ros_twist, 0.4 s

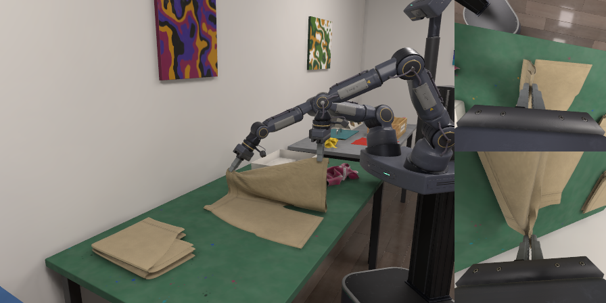R 823 -176 935, 60 -1 -80, 58 70 43, 4. L 523 110 1043, 0 0 -100, 66 75 0, 6. Base. Camera 1149 1366 1416, -19 -95 -24, -98 20 -2

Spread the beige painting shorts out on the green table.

right_twist: {linear: {x: -0.018, y: -0.005, z: 0.001}, angular: {x: -0.01, y: -0.01, z: 0.02}}
right_gripper: {position: 0.000}
left_twist: {linear: {x: -0.023, y: -0.016, z: -0.001}, angular: {x: 0.00, y: 0.00, z: 0.02}}
left_gripper: {position: 0.006}
cmd_vel: {linear: {x: 0.019, y: 0.026}, angular: {z: -0.025}}
